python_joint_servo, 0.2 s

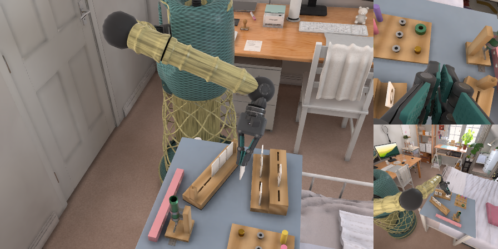R joints 122 12 61 99 79 82 116, 808 48 1032, 58 -34 -74, -51 -86 0, 3. Torso joints 564. Camera 1559 -167 1839, -76 4 -64, 10 99 -5
arm.servo_j([2.137, 0.201, 1.073, 1.734, 1.382, 1.433, 2.021])
arm.gripper.move(0.003)
torso.move(0.564)

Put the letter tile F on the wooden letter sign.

arm.servo_j([2.161, 0.255, 1.049, 1.805, 1.414, 1.486, 2.104])
arm.gripper.move(0.000)
